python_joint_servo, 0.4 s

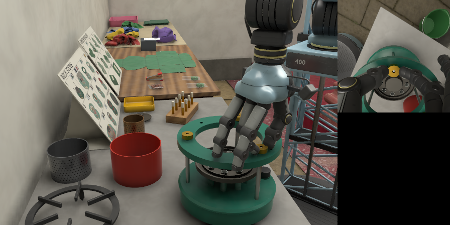R joints -10 33 -3 103 3 43 21, 720 96 201, 2 1 -100, 96 -27 1, 18, tips 0 -22 175, 30 94 177, 0 20 177, -30 95 176. Torso joints 507. Base. Camera 1301 381 540, -66 -64 -39, -68 73 -3
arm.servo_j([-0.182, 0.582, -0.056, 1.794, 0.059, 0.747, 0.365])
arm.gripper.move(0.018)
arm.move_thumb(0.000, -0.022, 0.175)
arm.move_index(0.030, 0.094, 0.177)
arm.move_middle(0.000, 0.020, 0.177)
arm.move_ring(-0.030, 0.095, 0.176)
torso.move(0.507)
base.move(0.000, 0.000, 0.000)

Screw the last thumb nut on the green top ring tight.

arm.servo_j([-0.323, 0.594, -0.233, 1.796, 0.185, 0.753, 0.942])
arm.gripper.move(0.004)
arm.move_thumb(0.000, 0.006, 0.161)
arm.move_middle(0.000, -0.023, 0.153)
